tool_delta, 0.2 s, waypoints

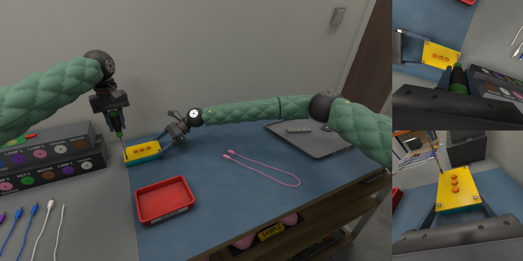R -184 454 645, -81 47 -35, -39 0 92, 100. L -292 305 562, 0 100 0, -87 0 -49, 29. Base. Camera 487, -2 51 86, 100 4 0

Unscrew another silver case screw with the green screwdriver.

R499500500500500500488 L500502503500499470481 B500500500
